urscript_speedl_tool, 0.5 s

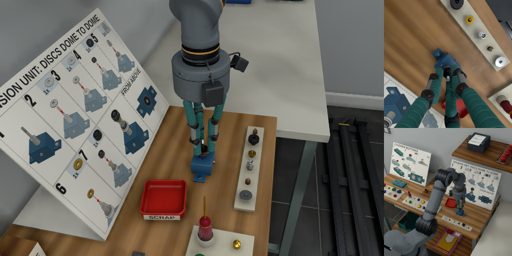R 3 463 509, 0 100 0, 97 0 -23, 19. Camera 529, -3 63 77, 100 4 0

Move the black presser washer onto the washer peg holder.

speedl(in_tool([0.000, 0.000, -0.029, 0.00, 0.00, 0.00]), a=5)
rq_move(237)
